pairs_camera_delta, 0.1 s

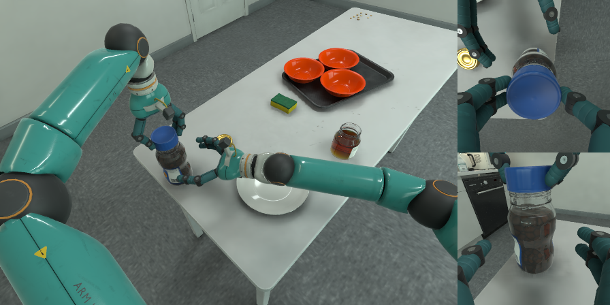R -95 19 664, -90 -8 44, 35 -74 58, 107, tips 0 -63 145, 12 62 147, -12 61 147. L -161 -40 624, 8 63 77, -73 56 -39, 56, tips 0 38 145, 12 -35 146, -12 -36 146. Camera 611, -9 -64 -77

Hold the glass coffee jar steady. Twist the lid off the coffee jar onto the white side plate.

R: position x=+33 y=+5 z=-13 rotation rx=+0.0 ry=-0.3 rz=-0.1 grip=+1 thumb thumb_x=+0 thumb_y=-1 thumb_z=+0 index index_x=+0 index_y=+0 index_z=+0 middle middle_x=+0 middle_y=+1 middle_z=+0 | L: position x=+1 y=-12 z=-23 rotation rx=+0.1 ry=+0.5 rz=+0.6 grip=-15 thumb thumb_x=+0 thumb_y=-34 thumb_z=-11 index index_x=+0 index_y=+27 index_z=-7 middle middle_x=+0 middle_y=+27 middle_z=-6
